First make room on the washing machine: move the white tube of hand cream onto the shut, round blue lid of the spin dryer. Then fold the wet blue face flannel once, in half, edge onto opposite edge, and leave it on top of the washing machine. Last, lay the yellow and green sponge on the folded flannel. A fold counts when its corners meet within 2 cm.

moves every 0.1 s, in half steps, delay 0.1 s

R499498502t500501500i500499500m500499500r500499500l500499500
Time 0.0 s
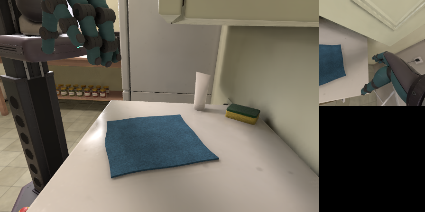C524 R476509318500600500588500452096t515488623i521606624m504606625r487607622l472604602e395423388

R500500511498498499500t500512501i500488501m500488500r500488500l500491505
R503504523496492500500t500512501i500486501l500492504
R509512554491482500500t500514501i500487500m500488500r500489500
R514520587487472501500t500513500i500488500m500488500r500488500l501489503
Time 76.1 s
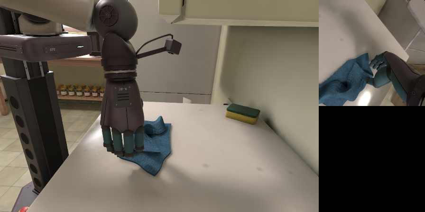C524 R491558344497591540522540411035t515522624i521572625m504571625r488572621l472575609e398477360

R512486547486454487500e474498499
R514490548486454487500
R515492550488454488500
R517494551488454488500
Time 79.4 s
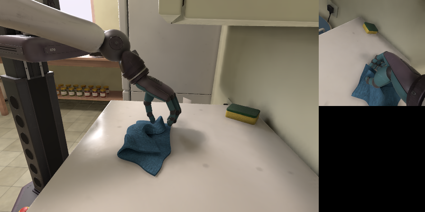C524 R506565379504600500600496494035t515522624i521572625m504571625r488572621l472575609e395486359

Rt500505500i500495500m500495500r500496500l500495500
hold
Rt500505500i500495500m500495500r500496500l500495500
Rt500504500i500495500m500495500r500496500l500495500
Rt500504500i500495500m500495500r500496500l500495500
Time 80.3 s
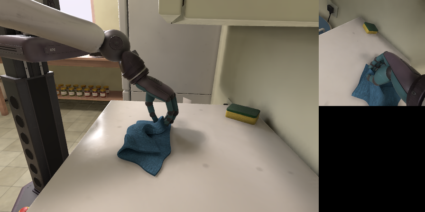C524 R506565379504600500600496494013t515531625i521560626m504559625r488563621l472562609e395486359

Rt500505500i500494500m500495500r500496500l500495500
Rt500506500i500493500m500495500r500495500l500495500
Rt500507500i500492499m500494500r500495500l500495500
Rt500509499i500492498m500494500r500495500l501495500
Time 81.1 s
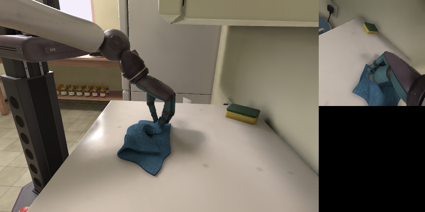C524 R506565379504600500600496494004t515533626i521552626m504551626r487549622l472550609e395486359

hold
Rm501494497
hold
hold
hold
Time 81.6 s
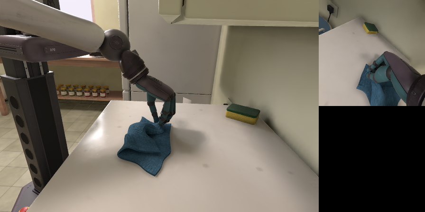C524 R506565379504600500600496494003t515533626i523550626m504552626r488547622l472549609e395486359

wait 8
R499498502501498498500e494506499
R498494504500496496500e489508500
R495490506500492491500e480510500
R493484510499488487500e471508500
R491480511500488485500e470500498
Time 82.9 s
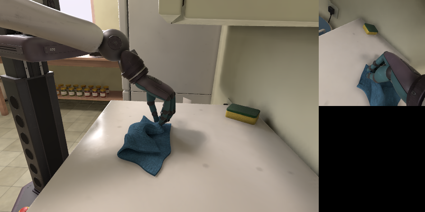C524 R506564379506600500600494497003t515533626i523550625m504552627r488547622l472549609e392487359

R492480512499488487500e478490501
R494484508500492491500e487482501
hold
hold
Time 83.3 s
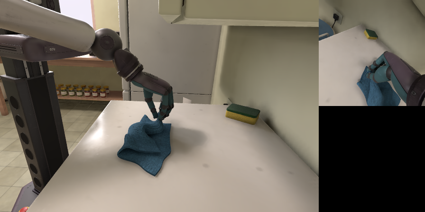C524 R505561381513599501599487503003t516534626i523550626m504553627r488547622l472549609e389485359

hold
hold
R500498509502496495500e502496501
R503498519504494491500e502492501
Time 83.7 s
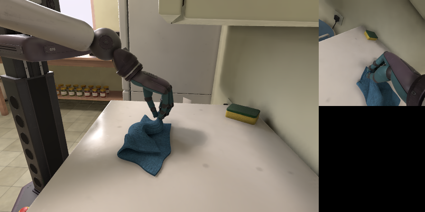C524 R505561381514599501599486503003t516534626i523550626m504553627r488547622l472549609e389485359

R503498532507490485500e502484501
R505498542507486484500e506480501
R507500549509484480500e513476501
R507504549509484480500e517474501
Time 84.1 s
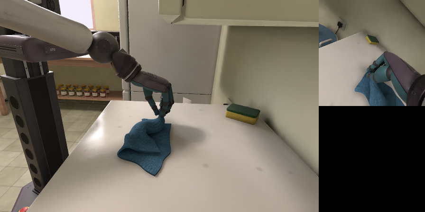C524 R506561387522597506597478509003t516534626i523550626m504553627r488547622l472549609e390482359

R505504542508486482500
R503504532508490488500
R501502518503494493500
hold
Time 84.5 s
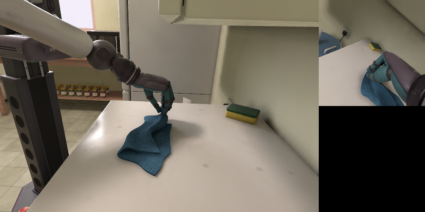C524 R508562392529595511594470514003t516534626i523550626m504553627r488547622l472549609e392479360

R498500505501498498500
R498498504
hold
hold
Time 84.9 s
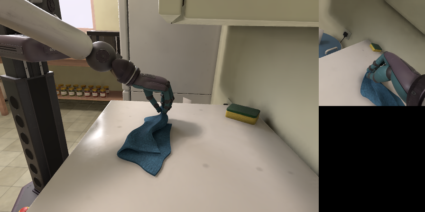C524 R508562393529595512594469515003t516534626i523550626m504553627r488547622l472549609e393478360

hold
hold
R500510511502494501500
R502510510503488499500e594388529
R505512504504478495500e630360547
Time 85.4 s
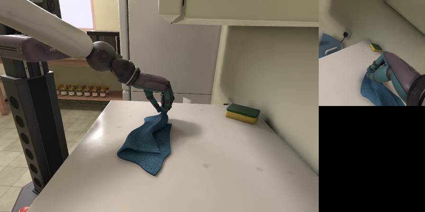C524 R507562393529595513594469516003t516534626i523550626m504552627r488547622l472549609e398471361

R503512497505472494500e626390552
R494512493506472496500
R485512489505480498500
R480508482503488499500
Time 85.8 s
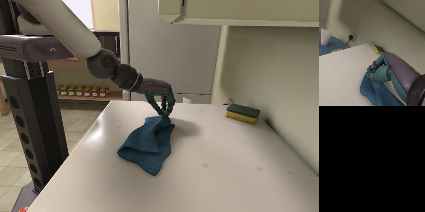C524 R508565393529594519590466528003t516534626i523550626m504552627r488547621l472549609e415457368

R479506479
R480504480500498500500
R485504485
R489504491
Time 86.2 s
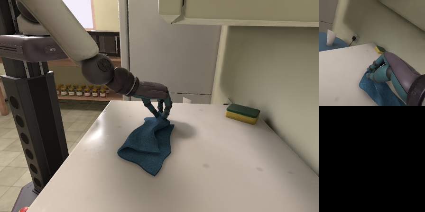C524 R505565390529593521589466531003t516534626i523550626m504553627r488547622l472549609e415456368

hold
hold
hold
R499498502500500500500
hold
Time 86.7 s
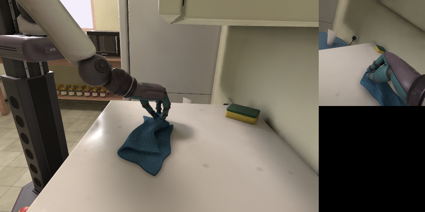C524 R504566389529593521589465531003t516534626i523550626m504553627r487548622l472549609e414456368

hold
hold
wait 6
R498500499t500515495i498498499m500500498r499506501l498506501
R496502498t499498498i499512501m500510499r499516501l498517502
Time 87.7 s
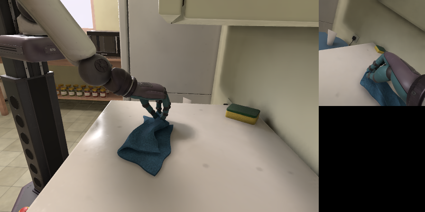C524 R504565390529593521589465531003t516534626i522550626m504554627r487548622l472550609e414456368

Rt499487498i500521501m500516499r499524500l500523501
Rt500484499i499521499m500519499r500518500l501517499
Ri499516499r501508499l502508499
R499500502i499506499m500506500r501505499l501506499
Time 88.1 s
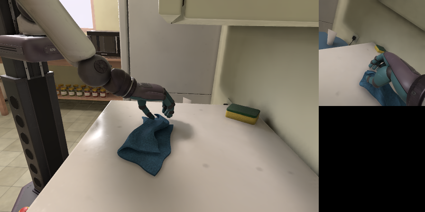C524 R504566389529593521589465531036t516522624i521573626m504573625r487571622l471572610e414456368

Rt499496500l501505499
Rt499496500r500503500
Rt499496500
Rt499496501
Rt499496501
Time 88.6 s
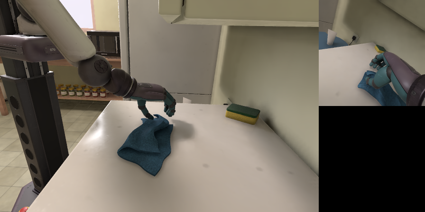C524 R504566389529593521589466531039t515520624i521574625m504575625r487574622l472577609e415456368

R497498501t499496501
Rt499495500
hold
R498498499
R498496499
R498492499
R499486502t499497501
R500474500498504504500
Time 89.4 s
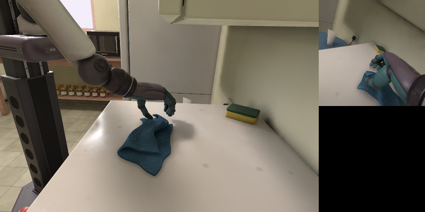C524 R504565389529593521589466531042t515517624i521574625m504575625r487574622l472577609e414455368

R503466499495506506500
R504466500491512511500t500502500
R506472501487518518500t500503500
R506480501486522522500t500503499
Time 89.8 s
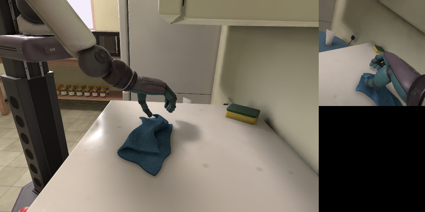C524 R505561389526595518591470528043t515516625i521574625m504575625r487574622l472577609e414449371

R506484501485524524500
R506486501483522523500
R504486500484520521500
R504490500488516517500
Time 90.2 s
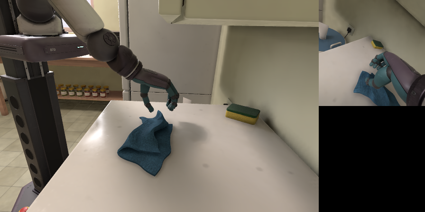C524 R505558388515599507597484518041t515519624i521574625m504575625r487574622l472577609e417442376

R503494499492512512500
R500496500
hold
hold
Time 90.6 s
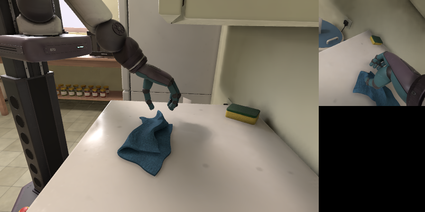C524 R506557387508600502599491512041t515519624i521574625m504575625r487574622l472577609e419439379

hold
R504500502499506502500
R510500502500516504500
R518502504501528507500e467558452
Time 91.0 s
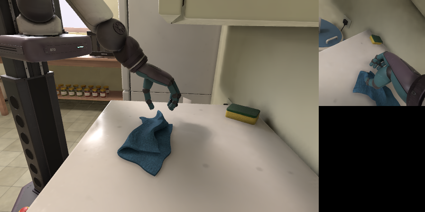C524 R506558388507600501599493509041t515519624i521574625m504575625r487574622l472577609e419441378

R525502502500536509500e470568449
R530500502500542511500e490562463
R533498499500544511500e515546481
R532500501501546512500e533530495
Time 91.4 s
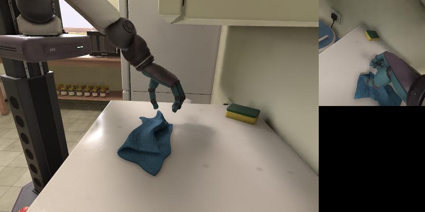C524 R511558388502600501599498488041t515519624i521574625m504575625r487574622l472577609e416450371

R531500503501544512500e545516507
R525500502501536512500e542510510
R516500503500526509500e533506510
R508500501500516504500e519504506
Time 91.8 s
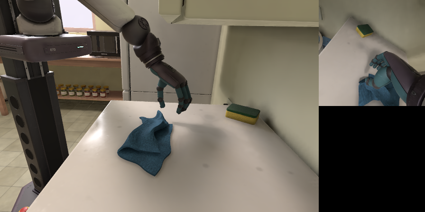C524 R515558388496600502594505467041t515519624i521574625m504575625r487574622l472577609e422452372

hold
hold
hold
hold
R496498500499494497500
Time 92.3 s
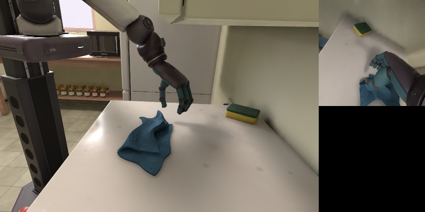C524 R515558388495600502593505464041t515519624i521574625m504575625r487574622l472577609e423452373

R491498500498488495500
R482500501496478489500
R475500502496468485500
R471500502496462480500
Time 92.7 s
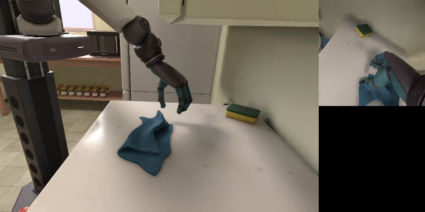C524 R514558388499600500596501473041t515519624i521574625m504575625r487574622l472577609e419453371

R467500501494458480500
R466500502495456478500
R466500502494456480500
R466500502495456478500
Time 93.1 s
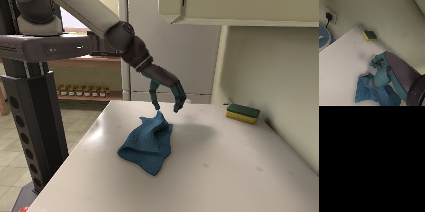C524 R509559388511599498599489497041t515519624i521574625m504575625r487574622l472577609e409456367

R467500501494456480500
R467502501495456478500
R469502501494456480500
R469504501494456480500
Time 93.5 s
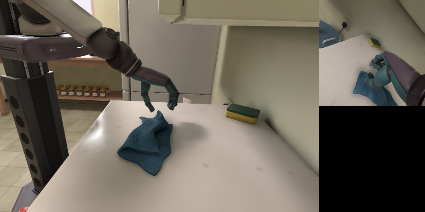C524 R505559388523597499595478521041t515519624i521574625m504575625r487574622l472577609e400460364

R471506500496458480500
R474518499499468478500
R479528497504480477500e450576480
R485532500506490481500e452582481
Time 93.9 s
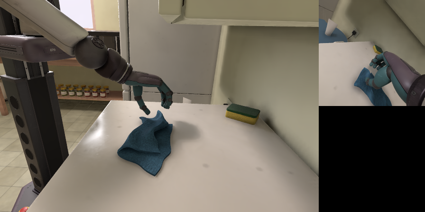C524 R501561388534594503586468540041t515519624i521574625m504575625r487574622l472577609e392467362

R492526499505496485500e468562488
R494518499502498495500e489528495
R493510497498500504500
R491506496494500513500
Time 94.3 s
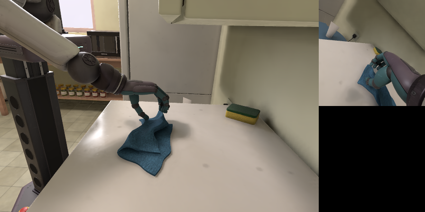C524 R500565388539592506583462541039t515520624i521574625m504575625r487574622l472577609e389474360

R489504495492500518500t500499501
R490504498488500521500t500498501
R490506498488500523500
R490508498487500525500i501499500m500499500
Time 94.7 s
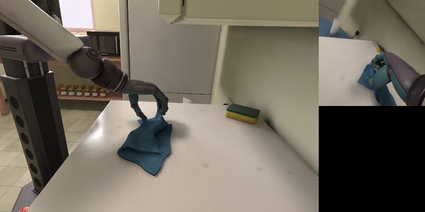C524 R498565387529596501586473542039t515521624i521576625m504575625r487574622l472577609e396464363

R490510498489500526500t500496501
R494510499487500529500i500497500
R497508501486500531500t500496500i500499500
R499508502484500530500
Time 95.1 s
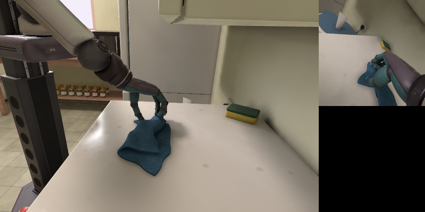C524 R497567386515599494589489544038t515521625i521574625m504575626r487574622l472577609e409451369

R501506503485500528500t500495500
R502504501488500523500t500495500m500498499
R504502502490500517500
hold
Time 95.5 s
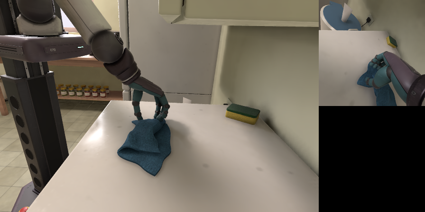C524 R497568386501599487590505544040t514518624i521574625m504573625r487574622l472577609e424442379

Rm500501501
R498500499499502502500i499501500
Rt501499500
hold
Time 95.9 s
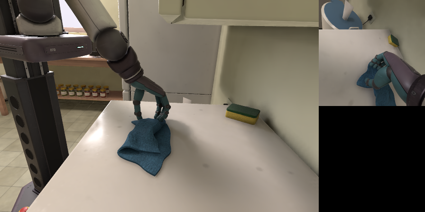C524 R497567386499599486590507544042t515517624i521574625m504574626r487574622l472577609e426440382

Rt501500501
hold
R498500504492500503500t501501500m500500499
R499500508477504507500t501501500
R502498510465508510500
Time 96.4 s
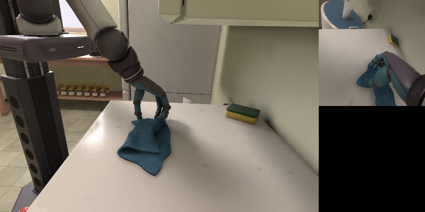C524 R497567386497598483590510543042t515518625i521575625m504574625r487574622l472577609e428439383

R505498509459512508500t501501500
R507498503459516504500t500501500
R508498497461518498500m500500501
R508498493469520497500e529502519
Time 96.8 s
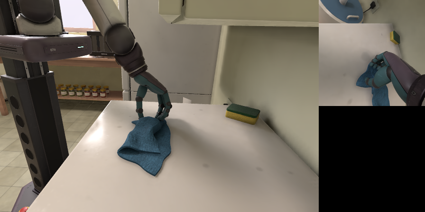C524 R498567386492592463592521533040t515519625i521573625m504575625r487574622l472577609e435435392

R507500490478520499500i501502501e526504516
R507500490487520499500e523502517
R503498493494516499500e517498516
R502492495501514498500i500503501e507492514
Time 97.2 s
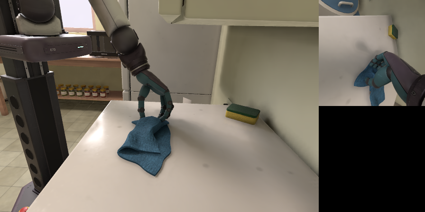C524 R499566385489589455595522521040t515519625i521573625m504574626r487574622l472577609e438435394

R502482496512518497500e497486512
R505474498520524494500i500503500e490482509
R506472501526530492500
R511474500526532490500i500499500
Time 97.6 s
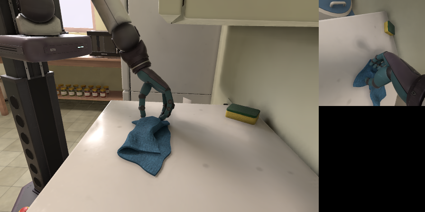C524 R500563385487592464598519511041t515519625i521576626m504574626r487574622l472577609e437433395

R515478500525534487500i500499500
R520480500524534486500
R522480501522534486500
R522482501519530487500
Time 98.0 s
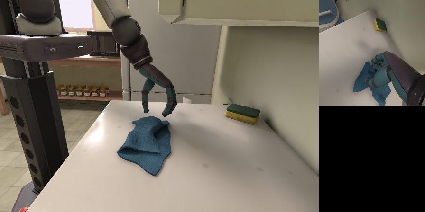C524 R503560385488597480599511495041t515519625i521575626m504574626r487574622l472577609e435432395

R515486500514524489500
R509492500510514493500
hold
hold
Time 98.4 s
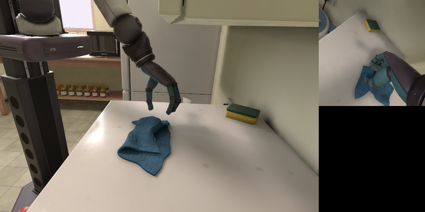C524 R506559385490599487599508485041t515519625i521575626m504574626r487574622l472577609e433432393

hold
hold
R499496488501504498500t500490500i500509500m500510500r500510500l501507500
R501492474502508496500
R503486444504514495500
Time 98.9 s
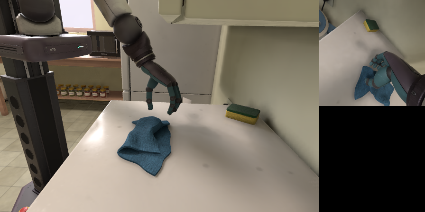C524 R506558384491599488598507483055t515512625i521582626m504582626r487582622l473583609e433432393

R504480417508518493500l500503500
R505480395510524491500
R505482386510526491500l499502500
R506490384510526491500e545510527
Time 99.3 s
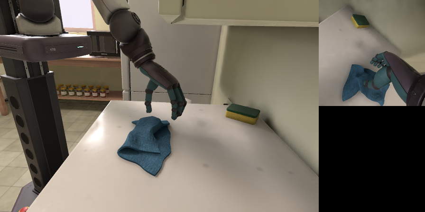C524 R507556370494600494596504472060t515509625i521584626m504584626r487584622l473586609e435431395

R506496384510526491500e545522516
R504502383510526491500e539534500
R502506383509526491500e535542490
R501508391509524491500e531544485
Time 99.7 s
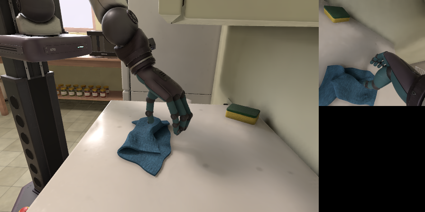C524 R508556351498600501591502459060t515509625i521584626m504584626r487584622l472586609e442435397

R501506404508522493500
R501506428505516494500
R501502450504512495500
R499502473
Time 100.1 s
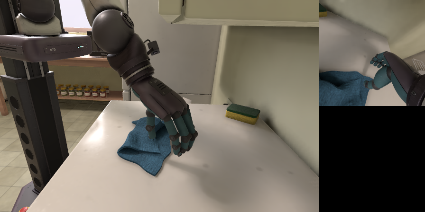C524 R509557338502600505587501450060t515509625i521584626m504584626r487584622l472586609e445441395

hold
hold
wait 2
R489498504t500497500i500504500m500503500r500504500l500504500
R479500508499498502500
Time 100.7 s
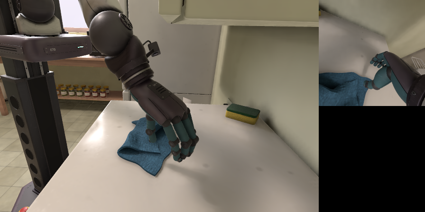C524 R509557337502600505586500449060t515509625i521584626m504584626r487584622l472587609e445442394

R457502513498498504500
R436504520499496506500
R423504525499494506500
R418506527501494507500
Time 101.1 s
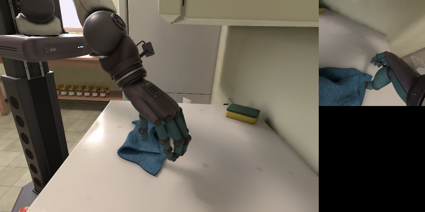C524 R502558339500600504586502450066t515506625i521587626m504587626r487588622l472590609e440438392

R422514527501494507500
R431526522501496507500
R453534516500496504500e471508472
R476538509e484520471
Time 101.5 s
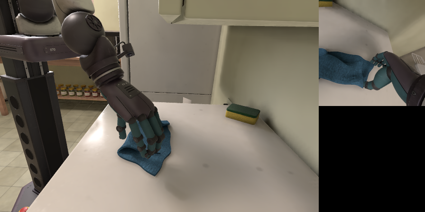C524 R490561342496600505588505452066t515506625i521587626m504587626r487588622l472590609e432436388

R498532505e500524480
R513522501e512520492
R520512500e522516501
R524508500e524514506
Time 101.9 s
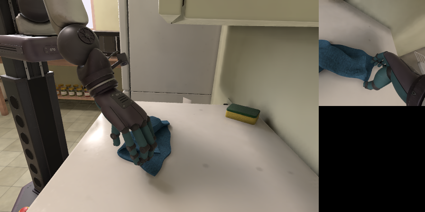C524 R490566343496600505588506453066t515506625i521587626m504587626r487588622l472590609e433439386

R524508500e524514506
R522510501e523516504
R519508502e520512505
R515506500e514510502
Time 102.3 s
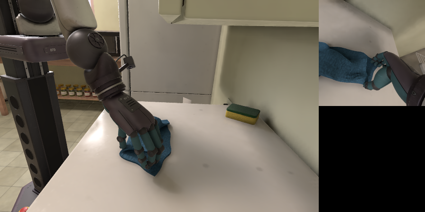C524 R493567343496600505588506453067t515505625i521587626m504587626r487588622l472590609e436441387

Rt500503500m500499500r500495500l500494500e509508500
Rt500508500i500498500m500498500
Rt500511500i500497500r500495500
Rt501508500m500498500r500497500l500499500
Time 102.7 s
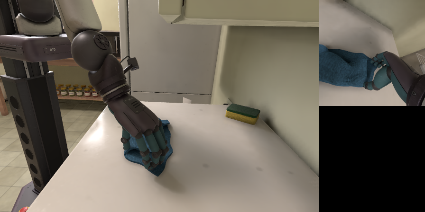C524 R495567342496600504588506453063t515508625i521586626m504585625r487584622l472584609e437442387

Rt501505500r500497500l500498500
Ri500498500m501497500r500496500l500496500
Rr500496500l500496500
Rt500500499
